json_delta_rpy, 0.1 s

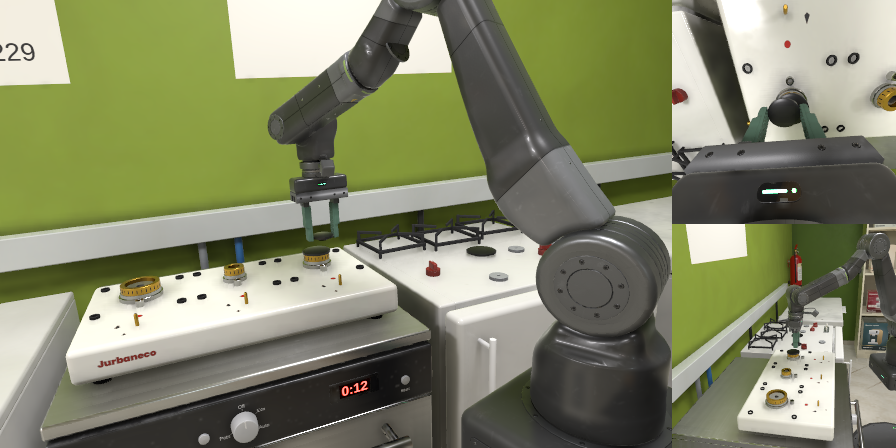R 591 44 991, 0 0 -100, 26 97 -1, 45. Base. Camera -159 528 1215, 80 -56 -23, -58 -81 -7

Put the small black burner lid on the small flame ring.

{"arm": {"position": {"x": 9.3, "y": 27.8, "z": 2.5}, "grip": 0.32}}
